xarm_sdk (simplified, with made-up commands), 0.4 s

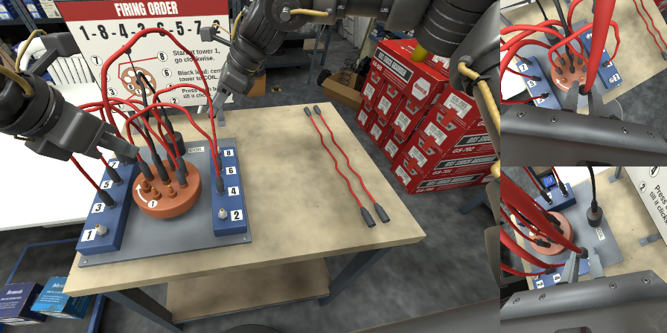R 608 -12 207, 10 54 -83, 98 -20 -2, 18. L 436 141 259, 39 -34 -86, -66 -75 -1, 18. Base. Head -10 48. Camera 128 -13 513, 66 -12 -74, -18 -98 0
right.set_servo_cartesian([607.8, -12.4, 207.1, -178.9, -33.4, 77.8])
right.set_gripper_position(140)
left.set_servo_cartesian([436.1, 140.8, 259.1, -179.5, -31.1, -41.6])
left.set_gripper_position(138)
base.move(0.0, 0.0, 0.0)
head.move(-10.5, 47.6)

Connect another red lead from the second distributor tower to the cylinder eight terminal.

right.set_servo_cartesian([608.2, -13.7, 150.3, -178.9, -33.5, 77.8])
right.set_gripper_position(0)
left.set_servo_cartesian([484.0, 165.7, 180.9, -179.4, -31.0, -32.9])
left.set_gripper_position(2)
